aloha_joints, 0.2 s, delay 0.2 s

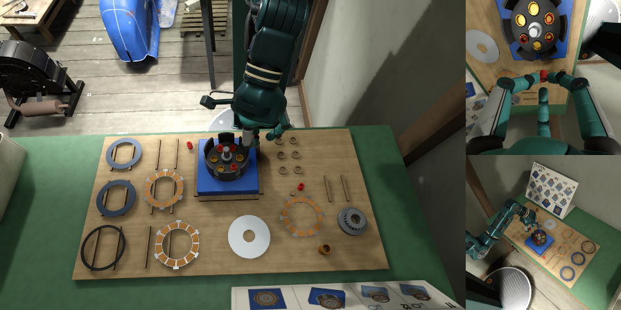R joints -14 0 117 -16 -82 -150, 417 70 977, -2 9 -100, -96 29 4, 19, tips 0 -16 153, 14 8 153, -19 11 152. Torso joints 831. Base. Camera 715 92 1450, -45 -12 -89, -24 97 -1
[-0.251, -0.004, 2.042, -0.271, -1.436, -2.612, 0.13, 0.000, -0.016, 0.153, 0.014, 0.008, 0.153, -0.019, 0.011, 0.152, 0.831, 0.000, 0.000, 0.000]

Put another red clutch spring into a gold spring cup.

[-0.124, 0.008, 1.902, -0.177, -1.276, -2.740, 0.10, 0.000, -0.013, 0.152, 0.011, 0.006, 0.151, -0.019, 0.011, 0.152, 0.831, 0.000, 0.000, 0.000]
